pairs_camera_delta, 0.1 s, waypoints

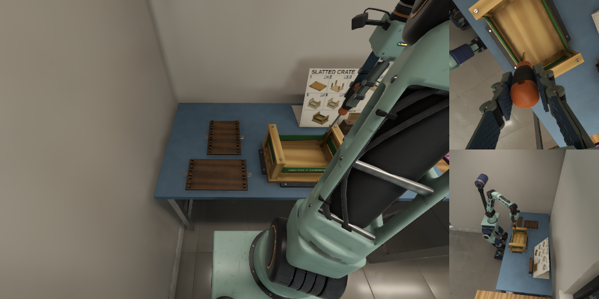R 372 -156 491, 0 60 80, 30 -76 58, 31. Base. Head 0 53. Camera 688, 0 -61 -79

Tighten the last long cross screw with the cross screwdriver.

position x=-19 y=-2 z=+12 rotation rx=+0.3 ry=-21.6 rz=-28.6 grip=-9 | base forward=+0 left=+0 turn_left=+0.0 | head pan=+0.7 tilt=-0.3
